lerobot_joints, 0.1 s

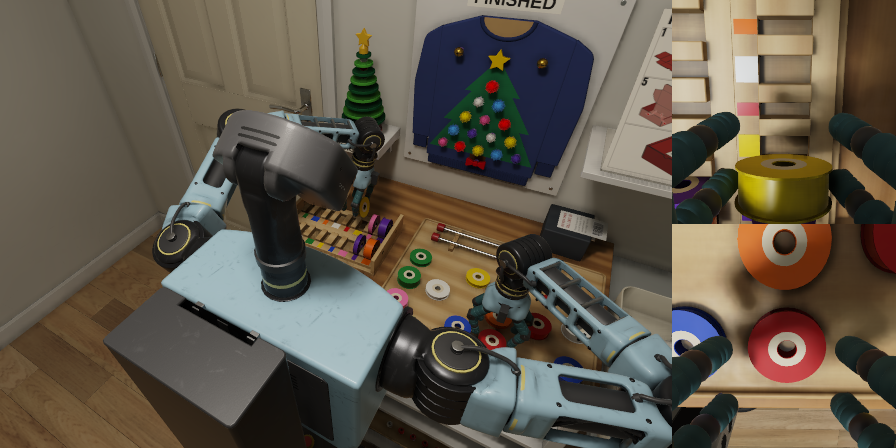R joints 85 80 -89 132 -94 88 -39, 358 -278 62, 1 0 -100, 3 -100 0, 55, tips 19 -36 132, 19 36 131, -19 36 131, -19 -36 131. L joints 111 22 -120 74 -71 82 47, 554 162 102, -1 16 -99, 100 2 0, 48, tips 19 32 131, 19 -32 131, -19 -34 131, -19 34 131. Torso joints 636. Base. Camera -216 -259 802, 63 40 -66, 51 -86 -4
{"right_j1.pos": 84.5, "right_j2.pos": 79.7, "right_j3.pos": -88.5, "right_j4.pos": 132.2, "right_j5.pos": -93.8, "right_j6.pos": 87.6, "right_j7.pos": -38.9, "right_grip.pos": 50, "right_thumb_x.pos": 19.0, "right_thumb_y.pos": -35.8, "right_thumb_z.pos": 131.6, "right_index_x.pos": 18.6, "right_index_y.pos": 35.9, "right_index_z.pos": 130.9, "right_middle_x.pos": -18.6, "right_middle_y.pos": 35.9, "right_middle_z.pos": 130.9, "right_ring_x.pos": -18.6, "right_ring_y.pos": -35.8, "right_ring_z.pos": 130.9, "left_j1.pos": 110.8, "left_j2.pos": 22.1, "left_j3.pos": -119.7, "left_j4.pos": 74.4, "left_j5.pos": -71.4, "left_j6.pos": 82.3, "left_j7.pos": 46.6, "left_grip.pos": 43, "left_thumb_x.pos": 18.6, "left_thumb_y.pos": 32.1, "left_thumb_z.pos": 131.1, "left_index_x.pos": 18.6, "left_index_y.pos": -32.0, "left_index_z.pos": 131.1, "left_middle_x.pos": -18.6, "left_middle_y.pos": -34.4, "left_middle_z.pos": 131.2, "left_ring_x.pos": -18.6, "left_ring_y.pos": 34.2, "left_ring_z.pos": 131.2, "t1.pos": 635.7, "forward.pos": 0.0, "left.pos": 0.0, "turn_left.pos": 0.0}

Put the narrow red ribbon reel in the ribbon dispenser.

{"right_j1.pos": 82.1, "right_j2.pos": 79.4, "right_j3.pos": -90.2, "right_j4.pos": 131.2, "right_j5.pos": -96.8, "right_j6.pos": 84.8, "right_j7.pos": -39.4, "right_grip.pos": 50, "right_thumb_x.pos": 19.0, "right_thumb_y.pos": -35.8, "right_thumb_z.pos": 131.6, "right_index_x.pos": 18.6, "right_index_y.pos": 36.1, "right_index_z.pos": 130.1, "right_middle_x.pos": -18.6, "right_middle_y.pos": 36.6, "right_middle_z.pos": 131.2, "right_ring_x.pos": -18.6, "right_ring_y.pos": -36.1, "right_ring_z.pos": 130.9, "left_j1.pos": 109.0, "left_j2.pos": 21.7, "left_j3.pos": -120.3, "left_j4.pos": 74.2, "left_j5.pos": -72.2, "left_j6.pos": 80.7, "left_j7.pos": 47.5, "left_grip.pos": 43, "left_thumb_x.pos": 18.6, "left_thumb_y.pos": 32.6, "left_thumb_z.pos": 131.4, "left_index_x.pos": 18.6, "left_index_y.pos": -32.4, "left_index_z.pos": 131.2, "left_middle_x.pos": -18.6, "left_middle_y.pos": -15.5, "left_middle_z.pos": 127.2, "left_ring_x.pos": -18.6, "left_ring_y.pos": 14.7, "left_ring_z.pos": 127.2, "t1.pos": 635.7, "forward.pos": -0.1, "left.pos": -0.2, "turn_left.pos": 0.0}
